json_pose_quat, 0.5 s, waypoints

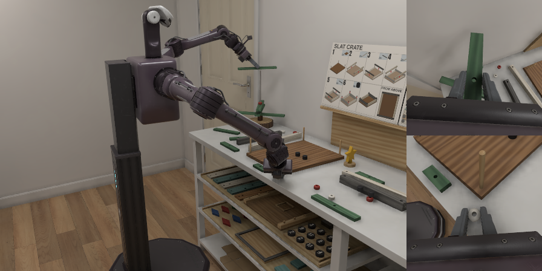R 451 -401 18, 39 58 -71, 83 -56 0, 22. L 742 320 372, 66 -25 -71, -35 -94 0, 29. Base. Camera -336 -1654 668, 33 89 -30, 93 -36 -4
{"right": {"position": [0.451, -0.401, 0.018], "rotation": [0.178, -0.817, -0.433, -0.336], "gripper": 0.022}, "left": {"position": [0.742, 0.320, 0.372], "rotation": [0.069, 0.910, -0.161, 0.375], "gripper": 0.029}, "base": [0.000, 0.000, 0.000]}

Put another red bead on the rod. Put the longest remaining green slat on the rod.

{"right": {"position": [0.451, -0.401, 0.017], "rotation": [0.178, -0.817, -0.433, -0.337], "gripper": 0.000}, "left": {"position": [0.769, 0.327, 0.360], "rotation": [0.066, 0.910, -0.158, 0.377], "gripper": 0.000}}
